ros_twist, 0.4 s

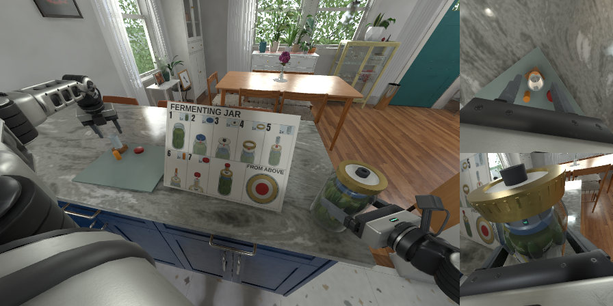R 476 -96 100, 65 68 -34, 72 -69 0, 103. L 324 765 109, 11 22 -97, 89 -45 0, 58. Base. Head 31 40. Camera 113 44 461, 65 40 -64, 52 -86 0

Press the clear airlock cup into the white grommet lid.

right_twist: {linear: {x: 0.000, y: 0.000, z: 0.000}, angular: {x: 0.00, y: 0.00, z: 0.00}}
right_gripper: {position: 0.093}
left_twist: {linear: {x: 0.002, y: 0.003, z: -0.071}, angular: {x: 0.01, y: -0.02, z: 0.00}}
left_gripper: {position: 0.058}
cmd_vel: {linear: {x: 0.000, y: 0.000}, angular: {z: 0.000}}
head: {pan: 0.00, tilt: 0.00}
